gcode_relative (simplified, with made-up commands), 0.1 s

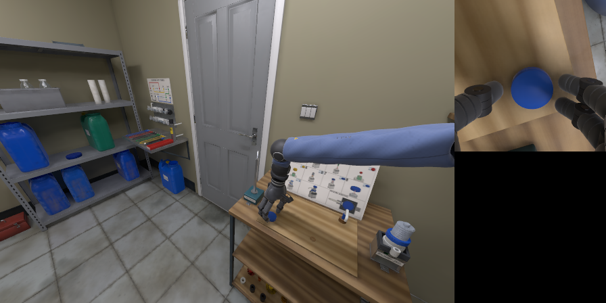R 699 235 39, -2 1 -100, -92 38 2, 63, tips 0 -43 176, 15 42 178, -15 42 178. Base. Camera 130 58 640, 70 57 -43, 63 -78 0

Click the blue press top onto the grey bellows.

G91 G1 X-0.1 Y-1.1 Z-0.5 A0.0 B0.0 C0.0 S63.7
